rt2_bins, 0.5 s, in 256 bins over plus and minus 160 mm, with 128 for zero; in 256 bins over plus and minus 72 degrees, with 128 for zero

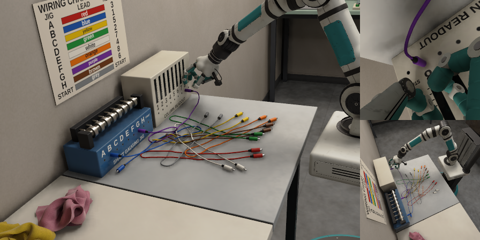R 731 -102 82, 65 7 -75, 75 8 66, 47, tips 0 28 100, 26 -8 108, 21 25 146, -22 24 146, -26 -9 108. Camera -70 1227 666, 50 -75 -43, -85 -52 -8

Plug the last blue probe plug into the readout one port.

0 128 128 128 128 128 128 198 128 128 128 128 128 128 126 127 129 131 126 129 128 128 128
